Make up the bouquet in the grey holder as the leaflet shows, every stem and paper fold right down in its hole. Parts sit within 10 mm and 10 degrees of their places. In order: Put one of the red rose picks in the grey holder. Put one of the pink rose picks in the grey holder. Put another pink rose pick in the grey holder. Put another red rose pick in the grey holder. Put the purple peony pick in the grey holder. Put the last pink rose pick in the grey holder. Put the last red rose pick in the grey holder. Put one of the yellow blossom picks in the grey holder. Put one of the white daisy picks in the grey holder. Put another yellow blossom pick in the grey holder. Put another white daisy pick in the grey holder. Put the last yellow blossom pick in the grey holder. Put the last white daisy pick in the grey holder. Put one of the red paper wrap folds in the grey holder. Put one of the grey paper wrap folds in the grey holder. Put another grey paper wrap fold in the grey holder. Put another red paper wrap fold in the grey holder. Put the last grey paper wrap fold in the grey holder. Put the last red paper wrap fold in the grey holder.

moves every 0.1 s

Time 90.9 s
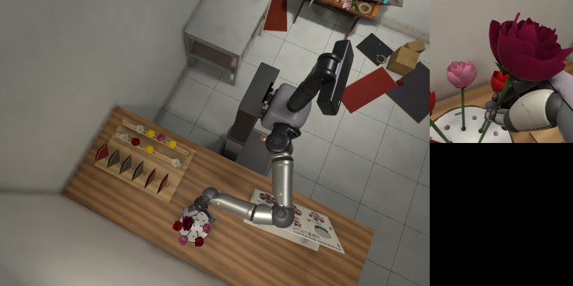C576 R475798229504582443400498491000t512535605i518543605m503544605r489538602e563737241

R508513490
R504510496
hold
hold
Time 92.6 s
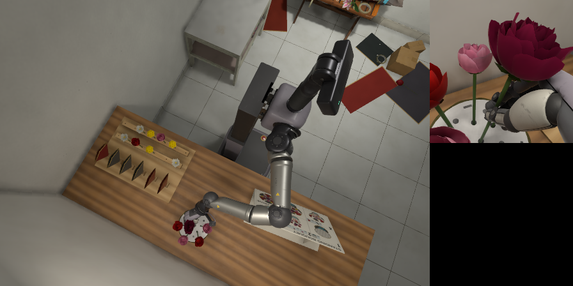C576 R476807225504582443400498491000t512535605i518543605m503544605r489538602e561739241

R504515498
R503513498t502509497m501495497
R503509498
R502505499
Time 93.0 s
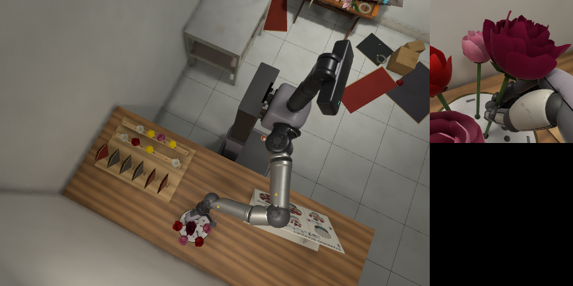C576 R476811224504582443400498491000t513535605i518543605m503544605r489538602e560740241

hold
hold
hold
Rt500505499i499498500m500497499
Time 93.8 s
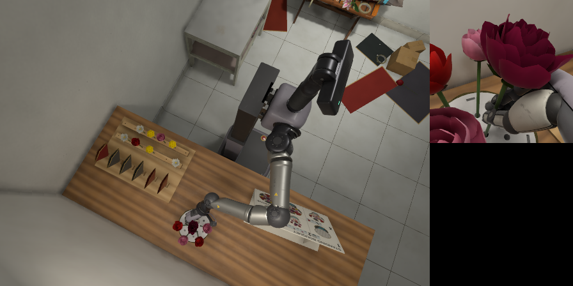C576 R476812225504582443400498491001t513531605i518543606m503546605r489540602e560740241

R500489509t500493499i500511500m500508500r499514501
R500481515t500489499i500513499m500510500r500514501
R499474522t500492499i500511499r500511500
R499467529r501507499
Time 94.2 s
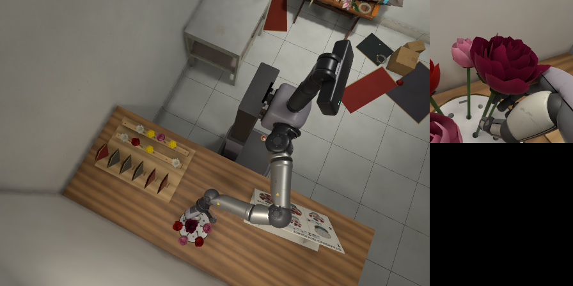C576 R476806229504582443400498491021t513523604i518556605m503556605r489554603e561739241

R497464534i500502500
R491469539500501499500
R485477544
R479484553499503498500
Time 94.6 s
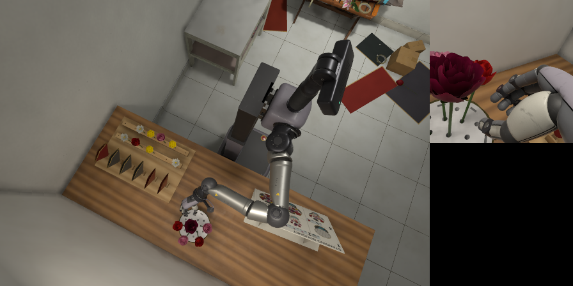C576 R473797242504582443400499491022t513522604i518556605m503556605r490557602e559739241

R478487561499504498500
R481487568499505498500
R486486572500506498500
R490487575500508498500
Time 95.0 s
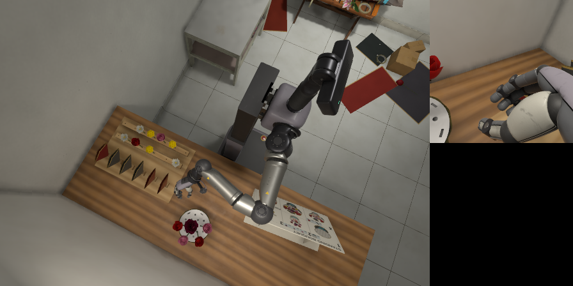C576 R466793263503582442400501497022t513522604i518556605m503557605r490557602e546744244

R493488575499510498500
R495492575499512499500
R494495575498513500500
R492500575498516502500
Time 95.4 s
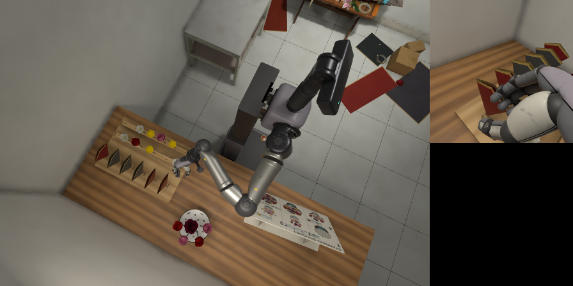C576 R463791286496581441401503510022t513522604i518556605m503557605r490557602e532750250

R490505575497518504500
R487509574496519506500
R485513572496520507500
R483517570495520509500
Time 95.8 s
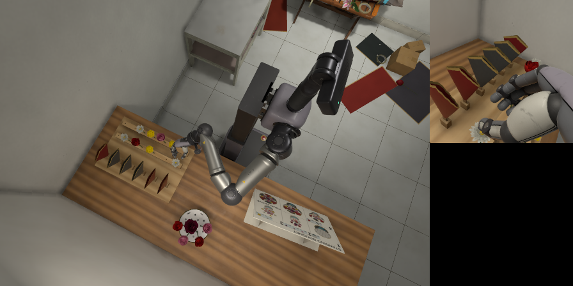C576 R458794309479578440405498530022t513522604i518556605m503557605r490557602e519757261

R481521569495520509500e472526539
R480526567495519510500
R478531564495518510500
R477538558495516509500
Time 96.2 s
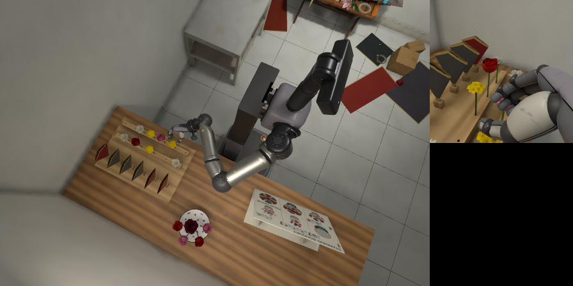C576 R450802330460571442413491549022t513522604i518556605m503557605r490557602e510765274

R475545551495514508500
R475552539496513507500
R475556525496511506500e497525528
R476553508497508504500e502522517
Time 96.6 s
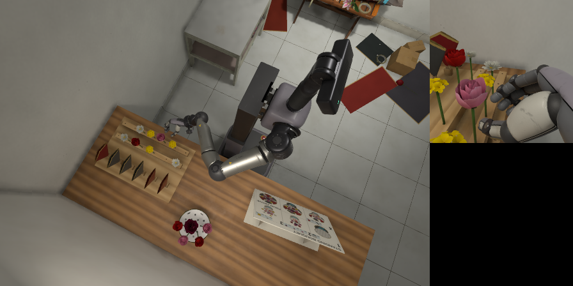C576 R441818342448565445421487560022t513522604i518556605m503557605r490557602e507772286

R478546494498506503500
R479537485
R481529482
R485521484
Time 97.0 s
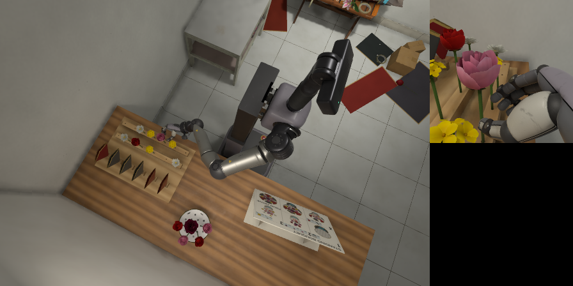C576 R434830338445563446424487563022t513522604i518556605m503557605r490557602e508777288

R489514487
R494508492
hold
hold
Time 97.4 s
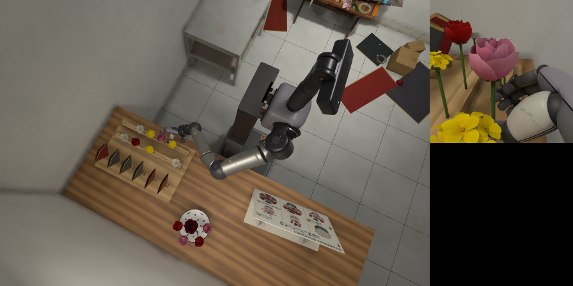C576 R432833336444563446424487563022t513522604i518556605m503557605r490557602e508777288

hold
hold
R501499500t500504500i500496500m500496500r500496500
Ri500495500m500495500r500495500
Rt500504500i500495500r500495500
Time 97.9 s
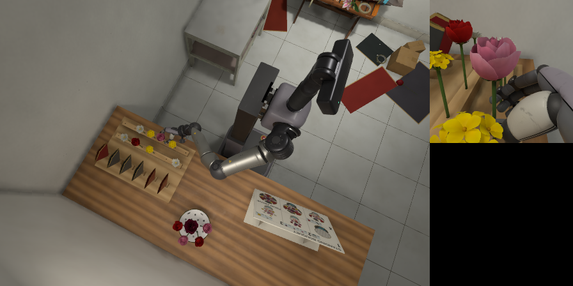C576 R432833336444563446424487563016t513525604i518553605m503553605r490553602e508777288

Rt499504500i500494500m500495500r500495500
Ri500495500m500495500r500495500
Rt500503500i500494500m500495500r500495500
Rt500504500i500494500m500495500r500495500
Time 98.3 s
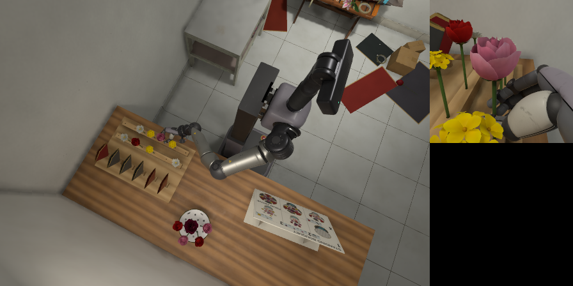C576 R432833336444563446424487563006t513528604i518547606m503547605r490548602e508777288

Rt500504500i500494500m500495500r500495500
Rt500504500m500495500r500495500
Rt500504500
Rt500503499i499497499m500500499r500494500
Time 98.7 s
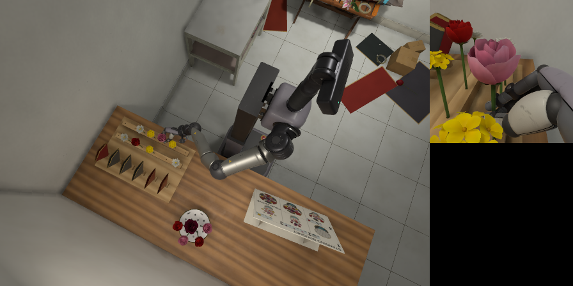C576 R432833336444563446424487563000t513531605i518543606m503544606r489542602e508777288

Rt501508497i499495498m500499499
Rt501509497i499494498
R501495500t501509497m500497499
R501490500t500507498
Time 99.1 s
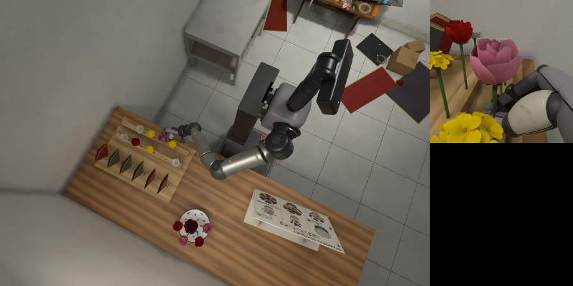C576 R432832336444563446424487563000t513532604i518542605m503543605r489538602e508777288

R501483501t500505498i500496498
R501477501t500506498m500499499
R501474501i500498499
R501474500
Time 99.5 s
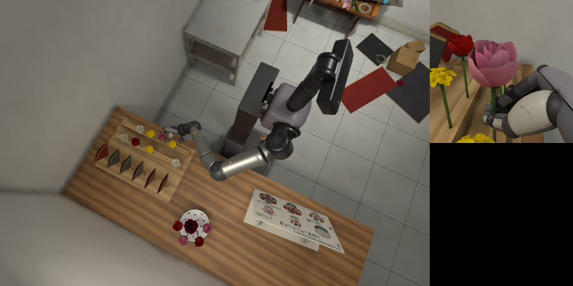C576 R432826336444563446424487563000t513530605i518540605m503542604r489538602e507775286

R501478500t500510497
R501484500m501498500e501497495
R501490500m501497499
hold
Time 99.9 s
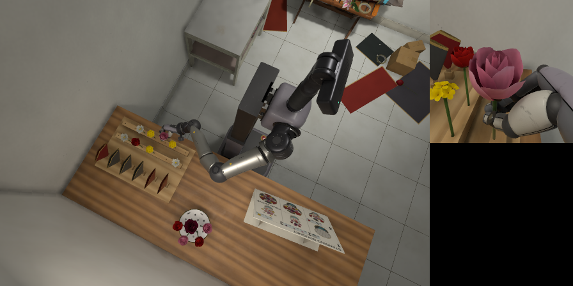C576 R432821336444563446424487563000t512531604i518539604m504543605r489538602e507773285

hold
hold
hold
R503490497501498499500
R506481492502497498500
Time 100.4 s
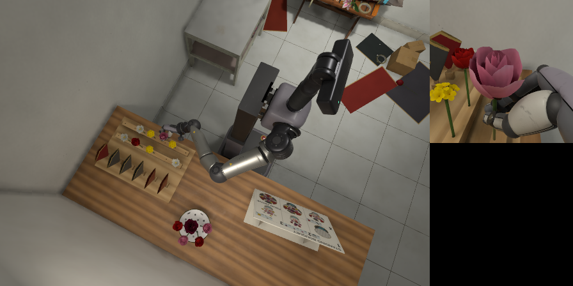C576 R432820335445564446423487563000t512531604i518539604m504543605r489538602e508773284

R511472481503495496500
R516467471503493495500
R522463460504490492500i500501500m500496498
R525460454505488490500t501510497
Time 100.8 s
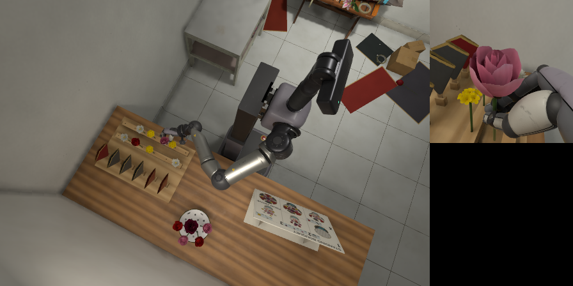C576 R437810326454569445418489556000t512531604i518539605m504543605r489538602e510767276

R528458451506485487500
R528458450506483485500
R529459450504482484500i500499500m500496498
R529460449502481484500
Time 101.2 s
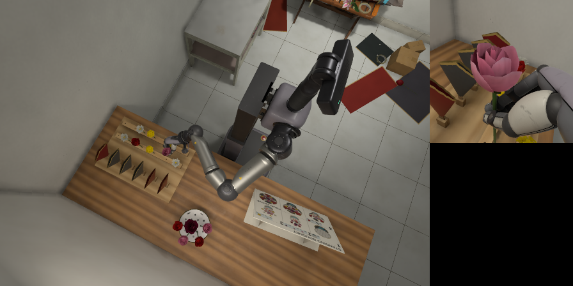C576 R446797310475578443408500540000t513532604i518540605m503543605r489538602e516758265

R529461447498482485500
R529463445494484488500
R529466443489487491500
R529469442486489495500
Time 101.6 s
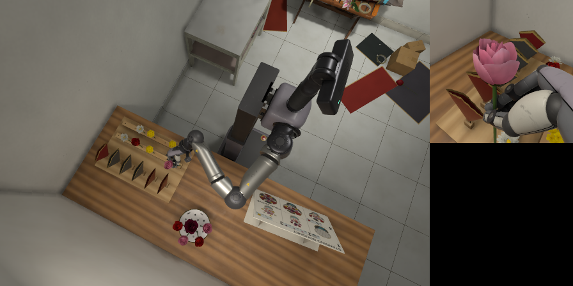C576 R455786292494576435404514524000t513532604i518541605m503543604r489538602e523752257

R528475439484491499500
R528481437482493501500
R526489435483495503500
R525496433484496504500e549486476
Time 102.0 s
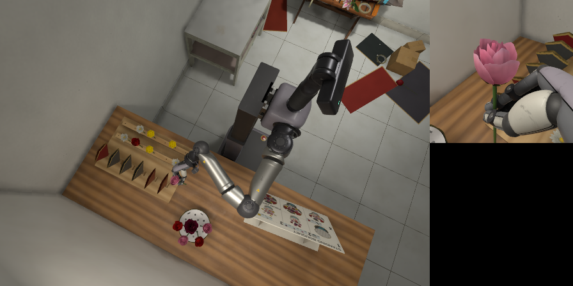C576 R464780272499563422402516514000t513532604i518541605m503543604r489538602e534749249

R523507433487497504500
R520516434489498503500
R517525439492499502500
R514533446
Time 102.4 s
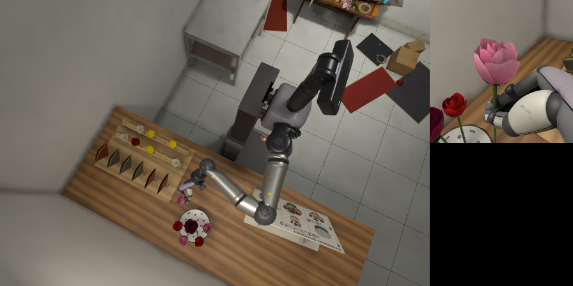C576 R469786251499554416402514510000t513532604i518541605m503542604r489538602e549744243

R511538456
R508540466
R506538476
R504534484
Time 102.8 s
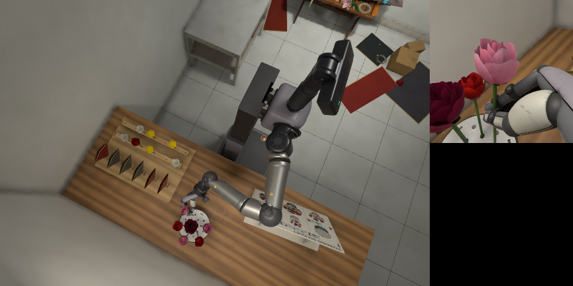C576 R472798240499553415401514510000t513532604i518541605m503542604r489538602e554743242

R503527490
R502520494
R502512497
R502506499
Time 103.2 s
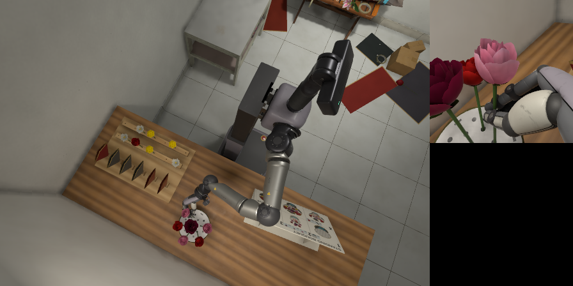C576 R472805238499553415402514510000t513532604i518541605m503542604r489538602e552743242

hold
hold
hold
R493501497
R486503495
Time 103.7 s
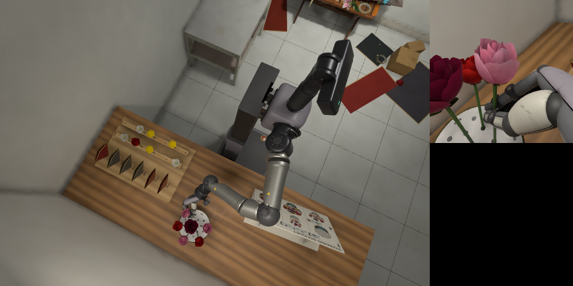C576 R472805237499553415402514510000t513532604i518541605m503542604r489538602e552744242

R486503495
hold
R498503499
R501505499
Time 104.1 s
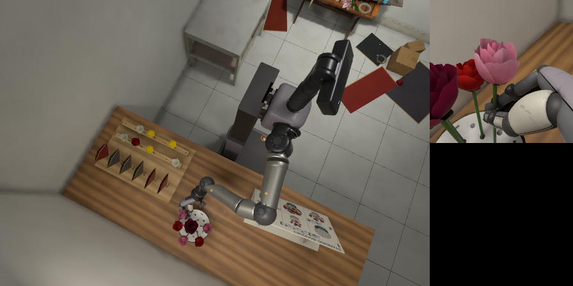C576 R468806236499553415402514510000t513532604i518541605m503542604r489538602e549745243

R503508499
R504510498
R505512498
R507514498
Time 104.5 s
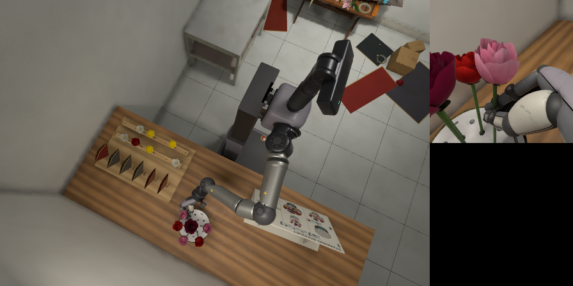C576 R469809235499553415402514510000t513532604i518541605m503542604r489538602e548745243

R508515498
R509515498
R507512499
R506509499
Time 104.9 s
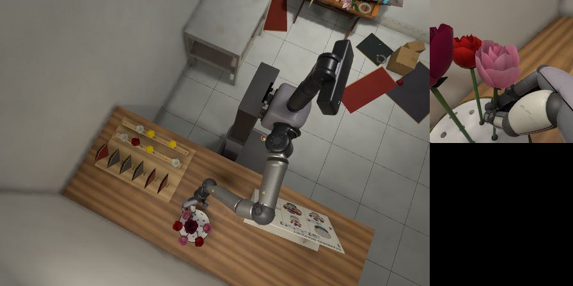C576 R471814234499553415402514510000t513533604i518541605m503543605r489538602e548746243

R503505500t500508498i499494498
R502502500
hold
hold
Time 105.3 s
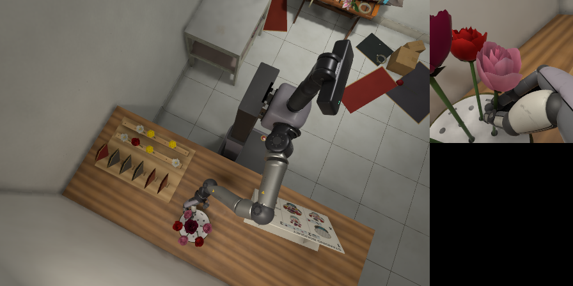C576 R471816234499553415402514510000t513532605i518540605m503543605r489538602e547746243

hold
Rt500505498i500498499m500497499
R501499502t500499500i501500500m500499500
R501498502t500498500i500502501m500502500r500502500
R501497503t500497500i500503501m500503500r500503500
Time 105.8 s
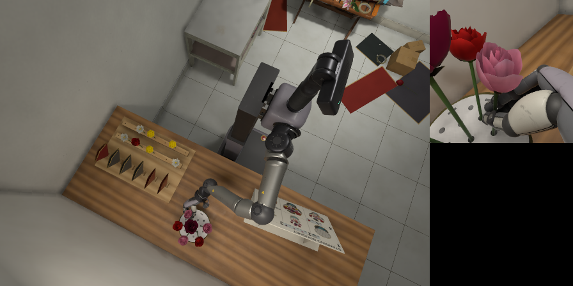C576 R471816235499553415402514510000t513530605i518542605m503544605r489539602e547746243

R502495506t500497500i499504501m500504500r500505500
R502492511t500493500i500511500m500508500r499514501
R502488518t500492500i500516501m500511500r500514500
R501484526t500494500
